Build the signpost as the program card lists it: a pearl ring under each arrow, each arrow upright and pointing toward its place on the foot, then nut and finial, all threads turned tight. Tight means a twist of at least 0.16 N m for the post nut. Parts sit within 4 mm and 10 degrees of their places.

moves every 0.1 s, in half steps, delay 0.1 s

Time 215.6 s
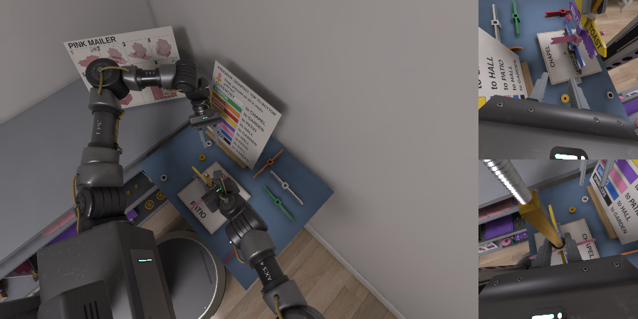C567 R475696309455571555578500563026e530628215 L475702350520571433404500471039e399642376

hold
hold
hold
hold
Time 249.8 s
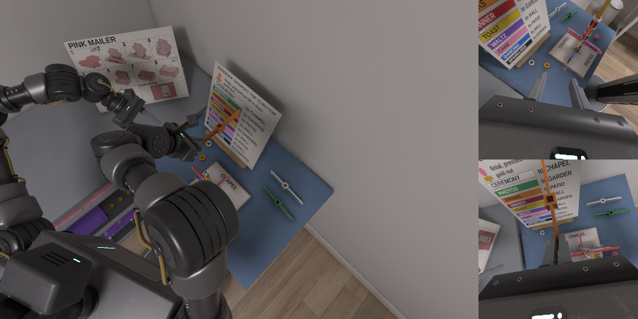C567 R472657330541582540570500428005e484580260 L427680353566571474464500407044e323630340

B499500500
B491500500
B476500500
B460500500
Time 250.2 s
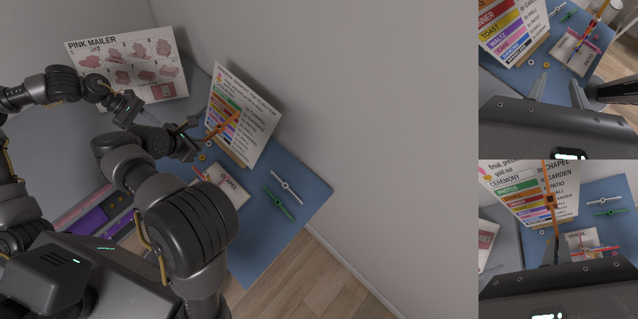C567 R471658328541583539570500428005e482580256 L426681351566571474464499407044e321630336

R495494488502500498500 B449500500
B447500500
B452500500
B464500500
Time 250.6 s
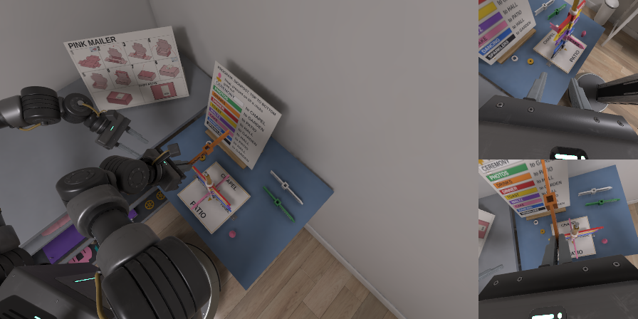C567 R461657306541582540570500428005e473580237 L416679330566571475464500407044e313630317

B482500500
hold
hold
hold
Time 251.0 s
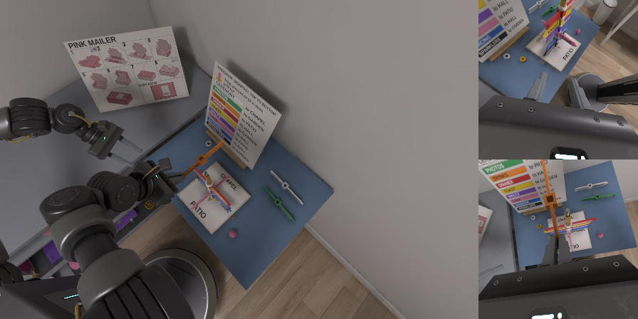C567 R460658303541582540570500428005e471580233 L415680327566571474464500407044e311630313

hold
hold
hold
hold
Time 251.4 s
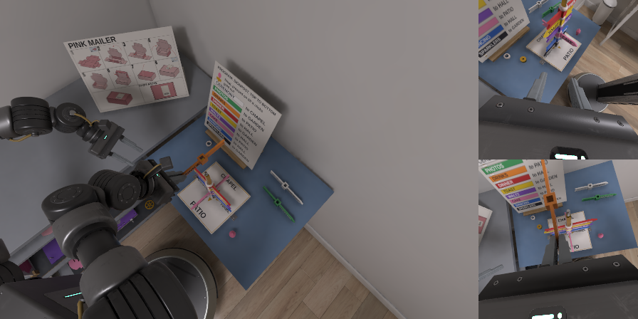C567 R460657303541582540570500428005e471580233 L415679326566571474464500407044e311630313

hold
hold
hold
hold
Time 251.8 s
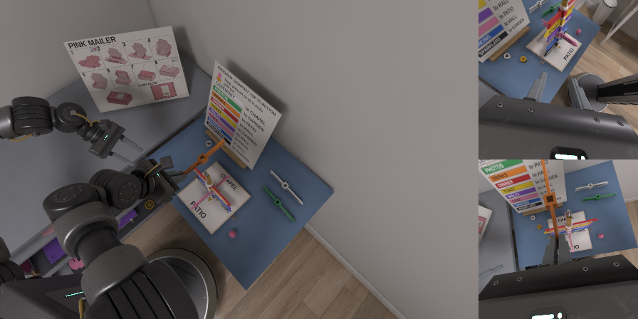C567 R460658303541582540570500428005e471580233 L415680326566571474464500407044e311630313

hold
hold
hold
hold
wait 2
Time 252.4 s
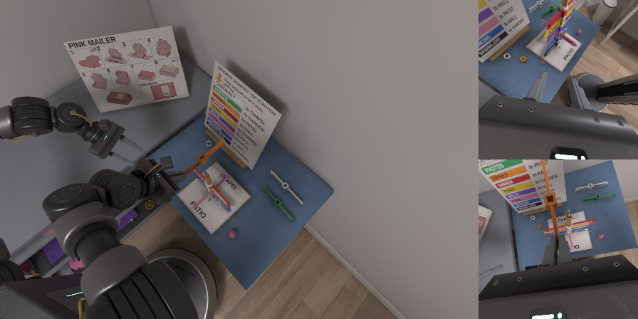C567 R460658303541582540570500428005e471580233 L415680327566571474464500407044e311630313

R505500482
R508500462
R510502454
R510506458
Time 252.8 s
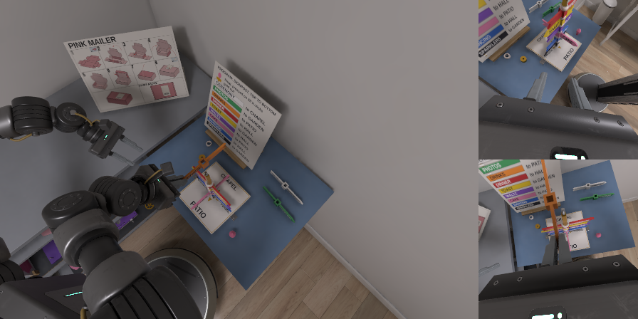C567 R461658298541582540570500428005e475578230 L415680327566571474464500407044e311630313

R505514474
R501522490
R500528500
R500526502
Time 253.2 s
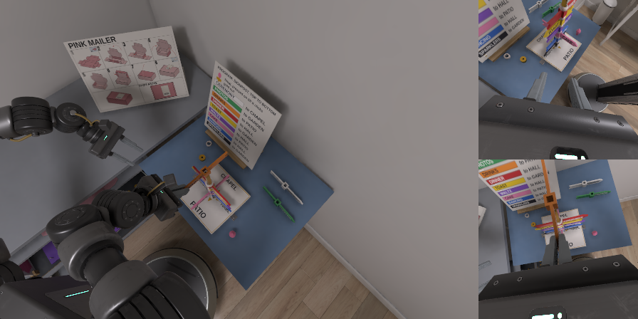C567 R462662294541582540570500428005e476579231 L415680327566571474464500407044e311630313

R500522500
R500516498
R500514498
R500514500
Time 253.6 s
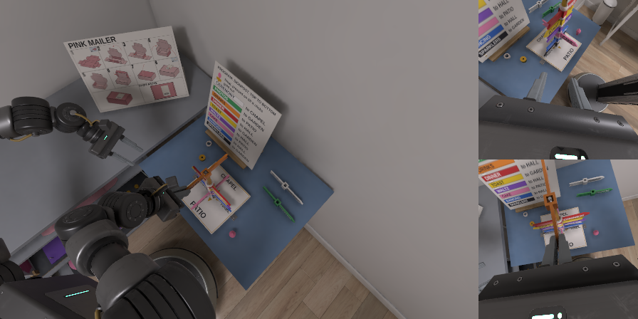C567 R462666294541582540570500428005e477581233 L415680327566571474464500407044e311630313

R500514500
R500516500
R500522500
R500534500
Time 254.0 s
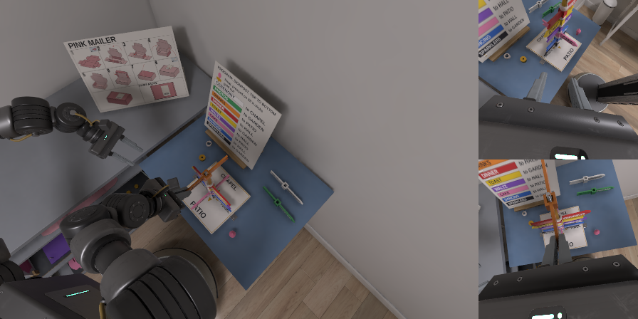C567 R462669294541582540570500428005e477582235 L415680327566571474464500407044e311630313

R500552500e493520526
R500562500
R500558498
R500546498
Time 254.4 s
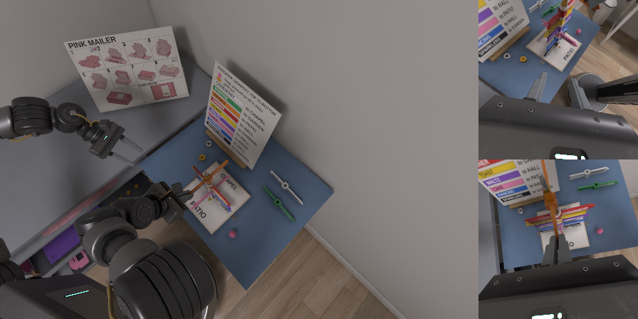C567 R462681294541582540570500428005e475587241 L415680327566571474464500407044e311630313

R500532500
R500522500
hold
R500502500500500500517
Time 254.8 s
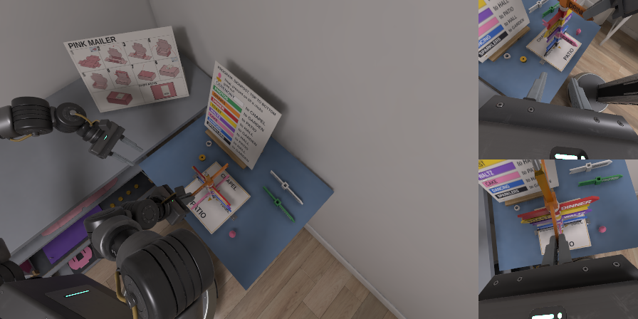C567 R462686294541582540570500428005e475590244 L415680327566571474464500407044e311630313

hold
hold
hold
hold
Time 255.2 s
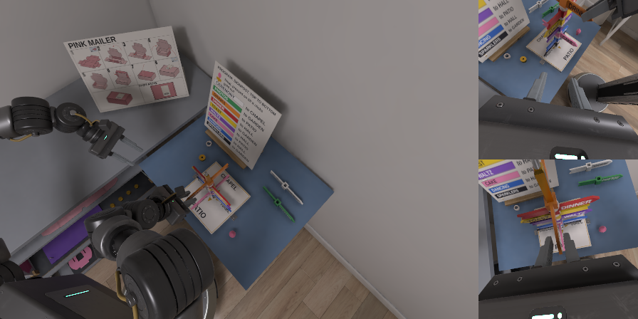C567 R462686295541582540570500428022e475590244 L415680327566571474464500407044e311630313

hold
R491488489
R481474479
R481462473500496500500
R493460476500492500500
